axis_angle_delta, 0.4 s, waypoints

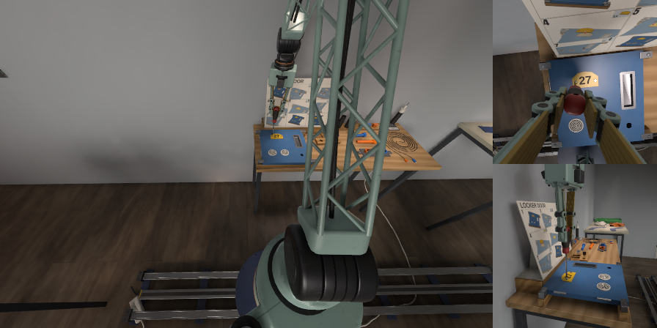R 702 -368 237, 2 0 -100, -66 -75 -1, 31. Base. Camera 48 174 774, 56 -30 -77, -47 -88 0

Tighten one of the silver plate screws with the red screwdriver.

position: -0.1 0.0 0.0; rotation: 0.00 0.00 1.00 36.2; gripper: 2.2
base: 0.0 0.0 0.0
